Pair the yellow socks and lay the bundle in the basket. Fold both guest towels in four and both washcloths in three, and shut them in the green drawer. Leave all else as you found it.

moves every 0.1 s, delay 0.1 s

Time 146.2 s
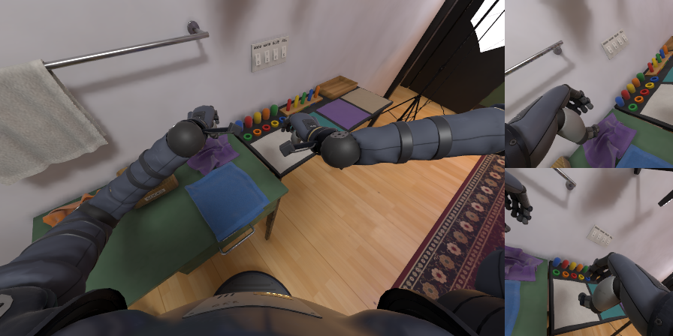C552 R524592348481588544485453587034t515523624i521573626m504572625r487573621l473575609e612532288 L466592359505588546514545412034t515477624i521428625m504428625r487427622l473425610e402600285 E500552

R491529490493493497500 L504529509492491502500
R490529491494493497500 L504529509493491502500i500500501
R490529491494493496500e491506510 L504529509493490502500e518504506
R490529491493493496500e490504510 L504530509492490502500e518503506
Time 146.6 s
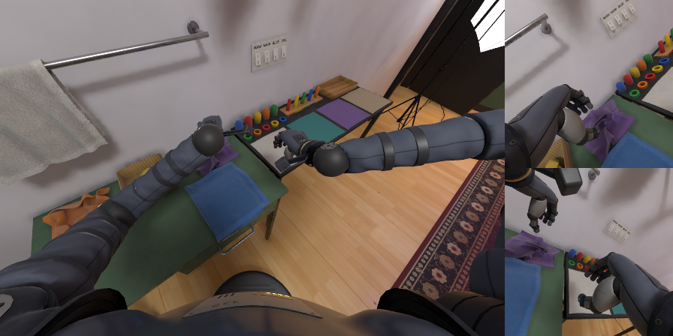C552 R520605343481593532473463589036t515522624i521573626m504572625r487573621l473575609e609536292 L468605362496593536526535410036t515479624i521427625m504428625r487427622l473425610e410603287 E500552

R491529491493493497500e491507510 L504529510493491502500e519504505
R491530492493493497500e494516508 L505529509493491502500e520504504
R491530492494493496500e494520508 L505529509492491501500
R490530491495493496500e490514510 L505530510492492501500
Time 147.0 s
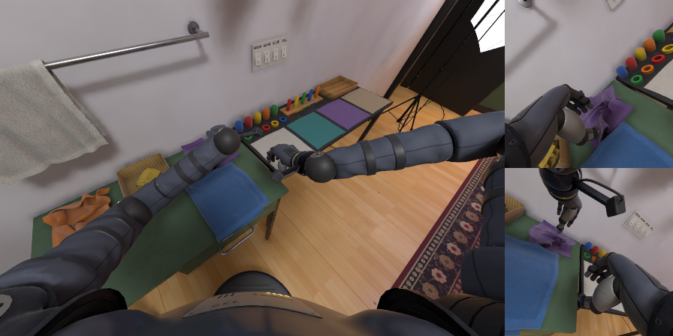C552 R516619339484597520462475589036t515522624i521573626m504572625r487573621l473575609e605541296 L469618366489597523538526411036t515479624i521428626m504428625r487427622l473425610e419605290 E500552

R489529491495493495500e485510512 L505530512493492501500
R488529491495493495500e482509513 L505530512493492501500
R489530491495493495500 L505530511493492501500
R490531491496493495500e486518510 L505530511493492501500
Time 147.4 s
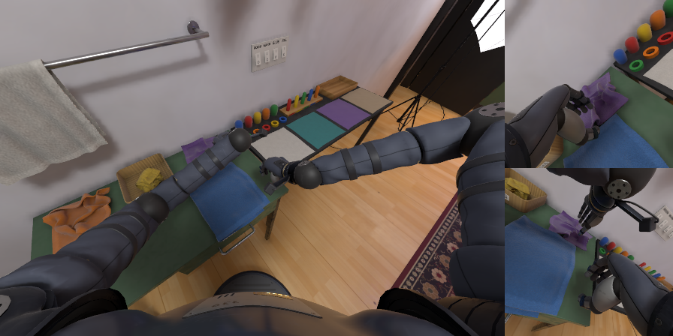C552 R511634334490599510449486585036t515522624i521573626m504572625r487573621l473575609e597547303 L472634371486599508550515415036t515479624i521428626m504428625r487427622l473425610e432605293 E500552

R491531492496493495500 L505531510493493501500
R493530495495493495500 L505530508493493501500
R495529496496494496500 L502529505494493501500
R497528498497496497500e492518503 L500527503495495501500
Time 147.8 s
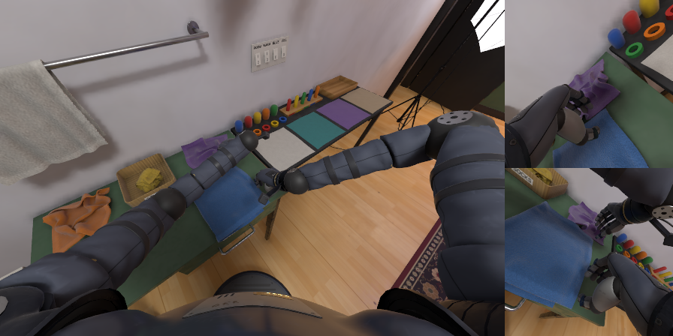C552 R508646331496600504441495580036t515522624i521573626m504572625r487573621l473575609e592553305 L474646374484599497559507419036t515479624i521428626m504428625r487427622l473425610e440604294 E500552

R499524499498498498500e499521499 L500523501497497500500
R500519499e500519498 L501519500
R500513500e501514498 L500514500
R499507500 L500508500
